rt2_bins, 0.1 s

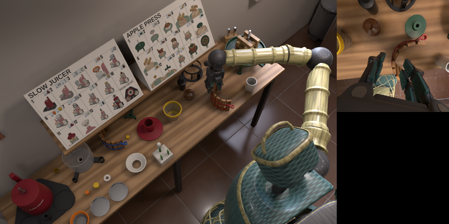R 677 -192 929, 0 1 -100, -27 -96 -1, 48. Base. Camera -47 446 2323, 45 -22 -87, -52 -85 -5

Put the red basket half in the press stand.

0 127 127 118 128 128 127 181 128 128 128
